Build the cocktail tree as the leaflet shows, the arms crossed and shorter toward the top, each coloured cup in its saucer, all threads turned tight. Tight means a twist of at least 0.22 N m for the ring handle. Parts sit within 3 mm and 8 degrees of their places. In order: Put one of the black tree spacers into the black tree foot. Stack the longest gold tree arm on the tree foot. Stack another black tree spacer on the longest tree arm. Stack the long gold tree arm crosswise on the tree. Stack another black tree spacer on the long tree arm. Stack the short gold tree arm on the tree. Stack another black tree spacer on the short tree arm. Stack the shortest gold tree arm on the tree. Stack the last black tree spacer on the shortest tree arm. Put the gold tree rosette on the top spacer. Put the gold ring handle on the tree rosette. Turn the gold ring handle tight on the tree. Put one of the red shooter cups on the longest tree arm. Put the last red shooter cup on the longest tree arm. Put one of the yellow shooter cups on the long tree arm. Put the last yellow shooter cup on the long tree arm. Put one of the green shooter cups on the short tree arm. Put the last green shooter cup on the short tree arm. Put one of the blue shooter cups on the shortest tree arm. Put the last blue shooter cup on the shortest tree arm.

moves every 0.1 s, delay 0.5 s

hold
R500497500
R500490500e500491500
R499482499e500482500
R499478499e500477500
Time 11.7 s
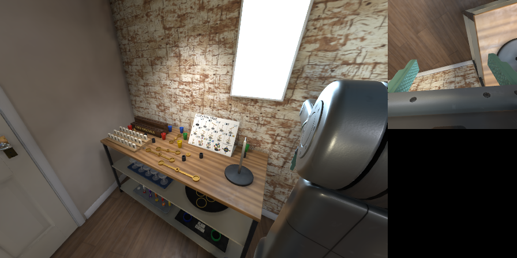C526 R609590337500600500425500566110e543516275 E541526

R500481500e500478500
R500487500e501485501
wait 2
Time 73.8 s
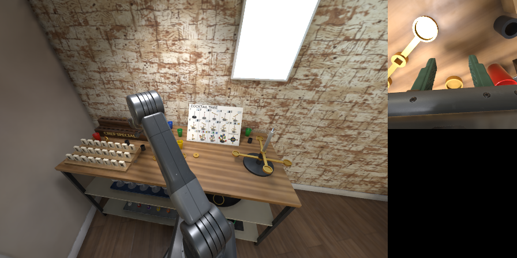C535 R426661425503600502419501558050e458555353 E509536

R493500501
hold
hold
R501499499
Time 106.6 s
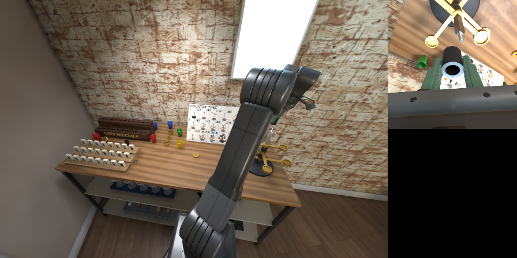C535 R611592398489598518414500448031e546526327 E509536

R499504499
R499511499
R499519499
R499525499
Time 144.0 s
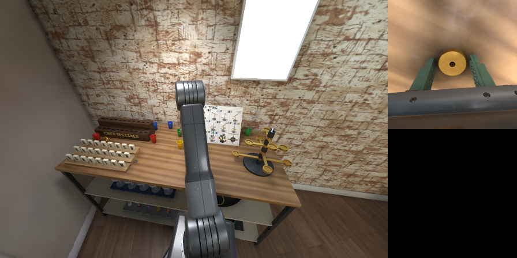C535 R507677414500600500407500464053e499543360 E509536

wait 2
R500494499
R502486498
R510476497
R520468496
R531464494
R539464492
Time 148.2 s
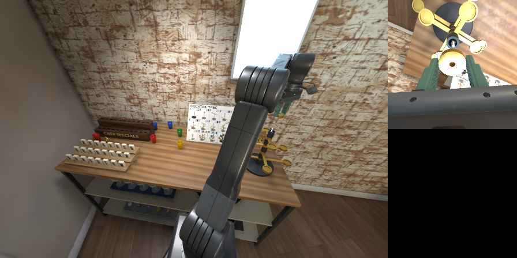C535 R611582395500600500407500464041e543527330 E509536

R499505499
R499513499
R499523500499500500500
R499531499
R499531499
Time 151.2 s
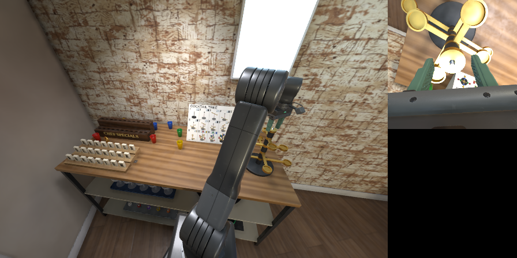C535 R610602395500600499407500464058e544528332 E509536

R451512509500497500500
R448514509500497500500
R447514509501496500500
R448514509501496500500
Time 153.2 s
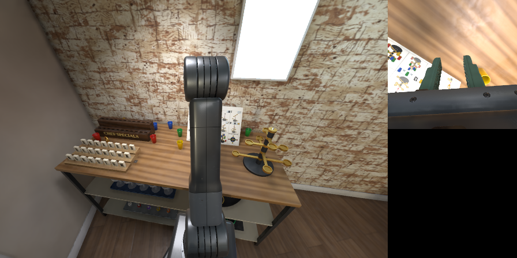C535 R514623415501600499417500444034e506523332 E509536

R449514509500496501500
R449514510500497500500
R450515510500497500500
R451514509500496501500
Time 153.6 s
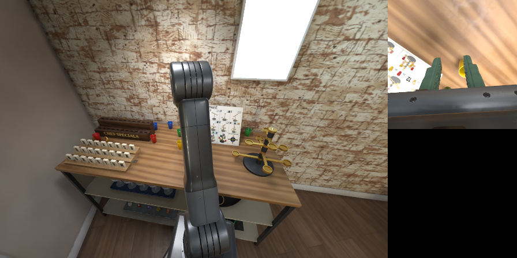C535 R494628419501600499420500440034e497527338 E509536

R455513508500497501500
R461511506501498501500
R473507504501498501500
R484503502
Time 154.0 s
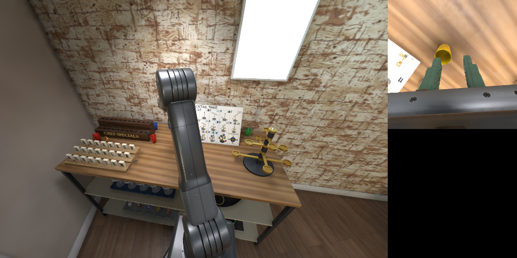C535 R472635423501600499423500436034e486533344 E509536

R493501501
hold
hold
hold
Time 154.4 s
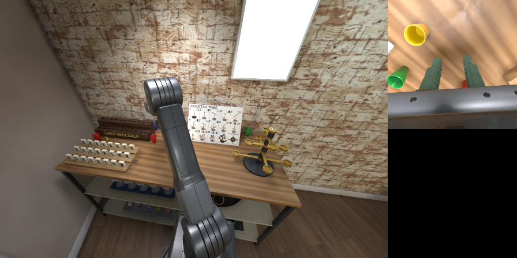C535 R454641427501600499426500433034e477539348 E509536

hold
hold
R503499499
hold
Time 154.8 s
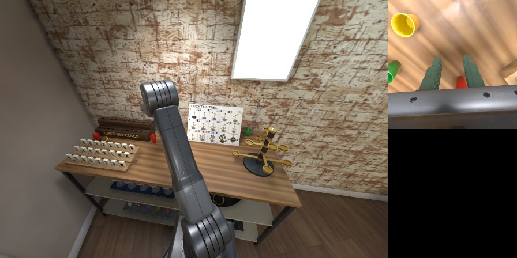C535 R451641427500600500427500432034e476540349 E509536

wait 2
B500502500
B500509500
R501499499 B500521500
B500534500
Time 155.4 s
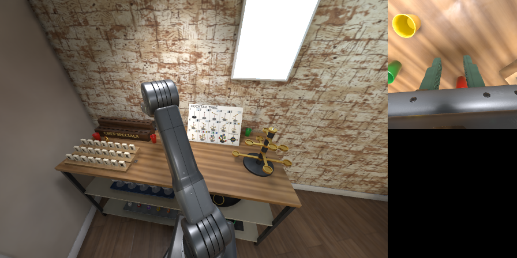C535 R451641427500600500427500432034e477540349 E509536

B500546500
B501554500
B501560500
B501564501
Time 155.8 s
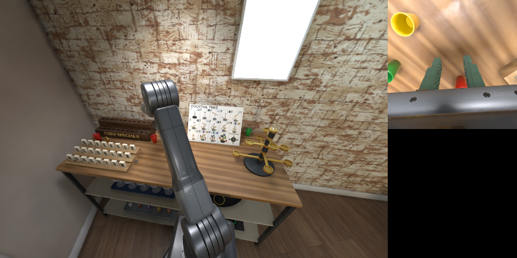C535 R451641427500600500427500432034e477540349 E509536

B500565501
B500563500
B500558500
B501552500
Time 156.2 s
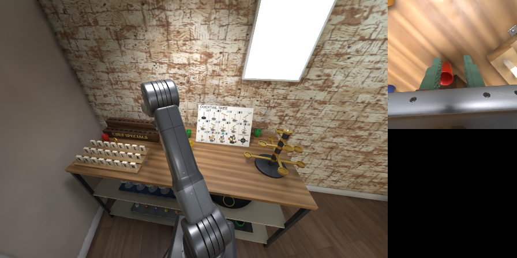C535 R451641427500600500427500432034e476540349 E509536

B501543500
B500532500
B500519501
B500508500
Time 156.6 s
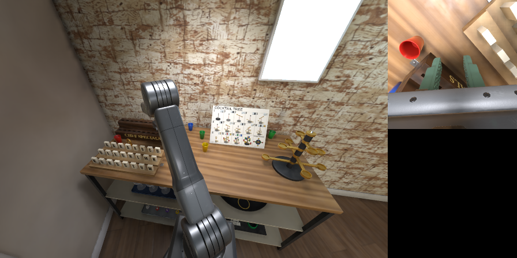C535 R452641427500600500427500432034e480540349 E509536

hold
hold
hold
hold
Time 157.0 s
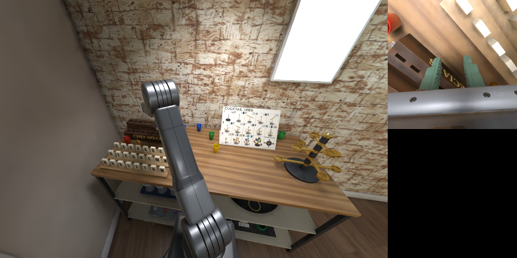C535 R452641427500600500426500432034e478540349 E509535

hold
hold
R500499499
R496500500
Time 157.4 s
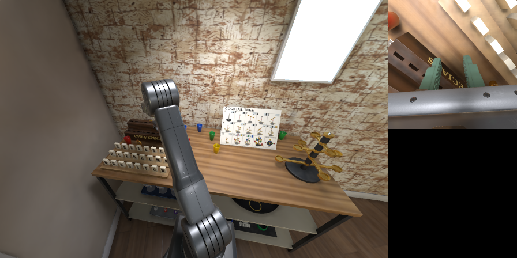C535 R452641427500600500427500432034e477540349 E509536

R489502501500499500500
R478506504500498500500
R467509506500498500500
R458511508500497500500
R453512509501497500500
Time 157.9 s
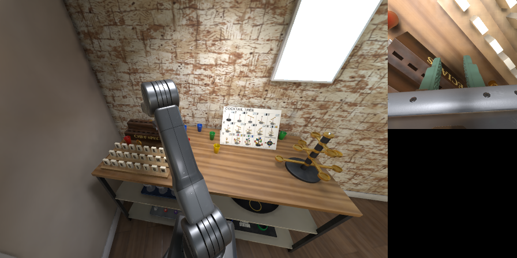C535 R450642428500600500427500432034e476540349 E509536

R451513510501497501500
R451513509500497501500
R451513509500496500500
R451512509501496500500
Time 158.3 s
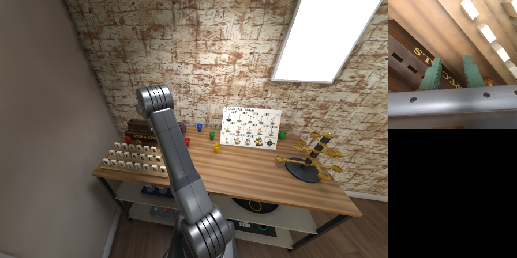C535 R435646431500600499429500429034e469547353 E509536

R455511509501497501500
R463509507500498501500
R474507505500498501500
R484504503
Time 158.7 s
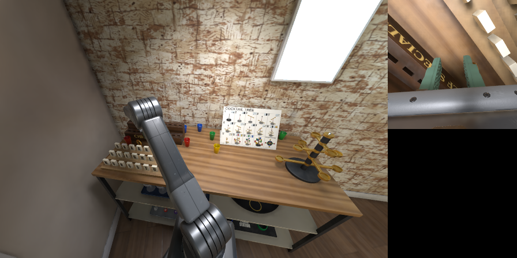C535 R413652435501600500433500426034e456562357 E509536

hold
R499499499
hold
hold
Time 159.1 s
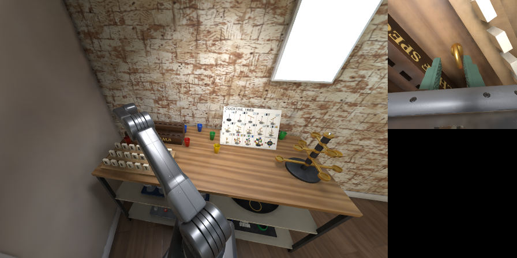C535 R399656438500600500436500424034e447578360 E509536

R501500498500497500500
R501502498500494500500
R501505497501491500500
R502509497501490500487
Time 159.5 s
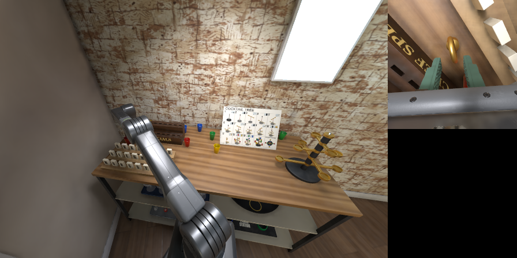C535 R398656439500600500436500424034e446580361 E509536

R502514497500492500500
R501519499500496500500
R501522499
R501521499
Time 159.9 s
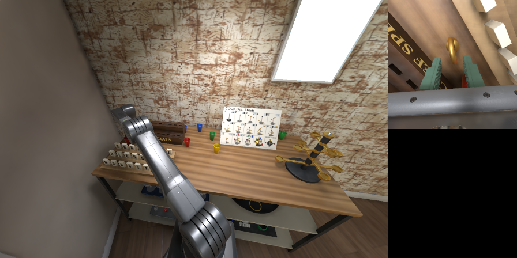C535 R398658438500600500442500419034e446580360 E509536

R501516498
R501511499
R501505499
hold
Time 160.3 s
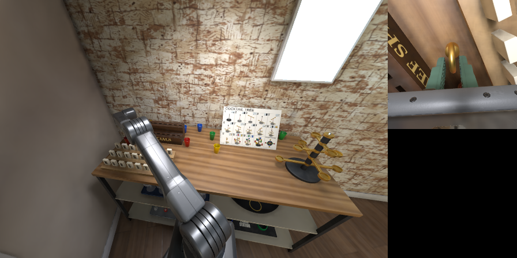C535 R398666438500600500448500414021e445582361 E509536

hold
R500498499500500500479
hold
hold
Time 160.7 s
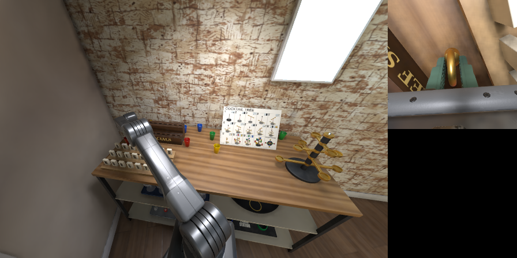C535 R398671438500600500448500415021e444584362 E509536

hold
hold
hold
hold
R501499499
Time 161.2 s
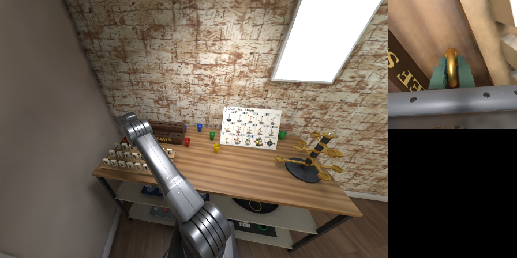C535 R398671438500600500448500415009e444585362 E509536

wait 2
R502493499
R504486498
R511479497500498500500
R521476495500497500500
R534476492500495500500
R545477490500493500500
R550478489500493500500
R551478489500493500500
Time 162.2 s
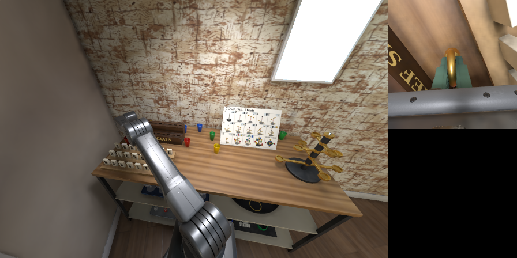C535 R399668437500600500448500414009e446580361 E509536

R551478488500492500500
R552478489500492499500
R551478489500493499500
R551478489500493500500
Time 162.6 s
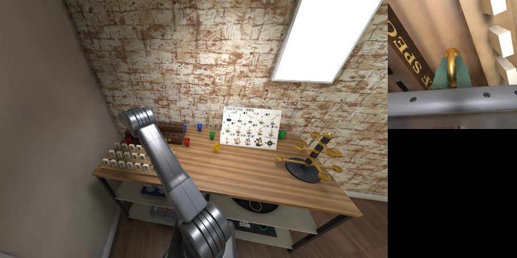C535 R414658434500600500456500410009e456562357 E509536

R551478488500493500500
R551478488500492500500
R551478489500492499500
R552478489500493499500
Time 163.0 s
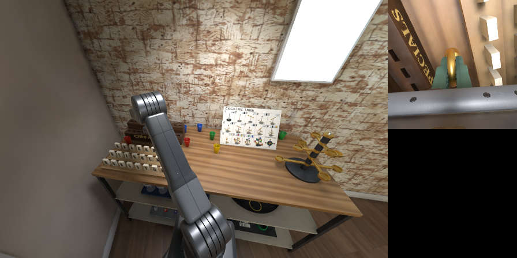C535 R439648430500600501467501405009e469547352 E509536

R551479489499493500500
R551479488499493500500
R551478489500492499500
R551478489500492499500
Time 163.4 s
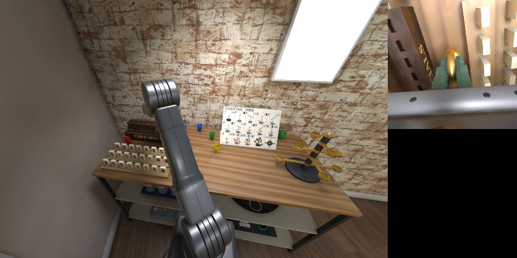C535 R458640426499600501477501403009e482536346 E509536

R551479489500493500500
R551479489500493500500
R551478488500492500500
R551478489500492499500
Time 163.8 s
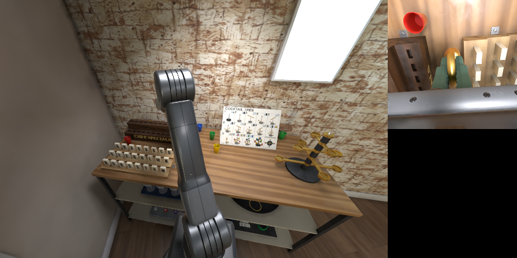C535 R482630421500600500489500401009e493528339 E509536

R551479489500493499500
R551479489500493500500
R551478488500493500500
R550478488500493499500
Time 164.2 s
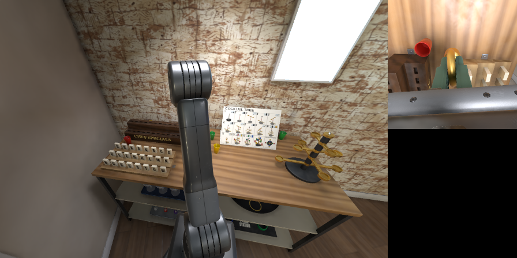C535 R501623417499600500499500400009e503523332 E509536

R550479489500492499500
R550479489500492500500
R551479489500493500500
R551478489500493499500
